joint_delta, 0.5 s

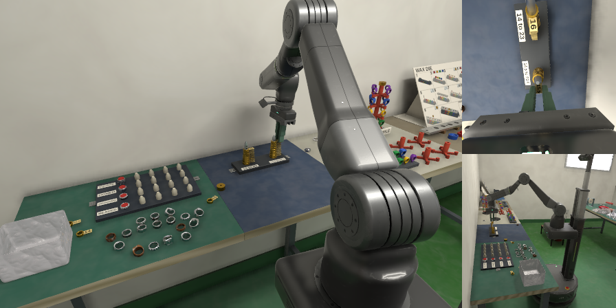R joints 7 61 54 5 66 74, 701 -125 895, -1 9 -100, 99 12 0, 13. Torso joints 485. Base. Camera -218 316 1358, 86 -22 -47, -27 -96 -3

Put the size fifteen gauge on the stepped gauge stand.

R501494498500509500511 B500500500
